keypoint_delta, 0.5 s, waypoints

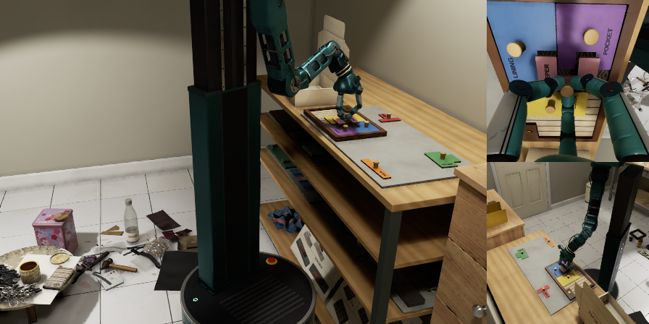R 371 613 1705, 0 100 -1, -97 0 24, 8, tips 0 -13 151, 10 6 151, -10 6 151. Base. Camera 675, 0 42 91, 100 1 0

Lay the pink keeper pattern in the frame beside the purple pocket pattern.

R500510500505500500496501502t500518489i477486482m523486482 B500500500
